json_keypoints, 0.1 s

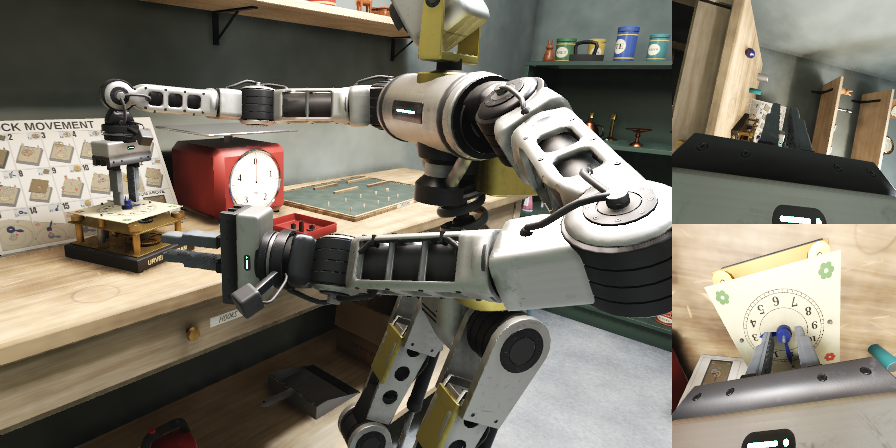R 593 -316 125, 0 0 -100, 64 77 0, 30. L 485 170 170, 86 -50 0, 0 0 100, 12. Base. Camera 463 780 370, -28 -92 -27, -96 28 3
{"right": {"points": [593.2, -315.6, 245.4, 576.9, -335.0, 125.4, 609.0, -296.6, 125.3]}, "left": {"points": [381.3, 230.7, 170.8, 485.1, 170.2, 186.6, 485.0, 170.4, 154.2]}, "base": [0.0, 0.0, 0.000]}

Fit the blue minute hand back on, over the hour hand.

{"right": {"points": [593.2, -315.8, 245.4, 575.1, -337.4, 125.5, 610.9, -294.5, 125.4]}, "left": {"points": [381.5, 231.0, 170.8, 485.1, 170.3, 186.6, 485.1, 170.4, 154.3]}}
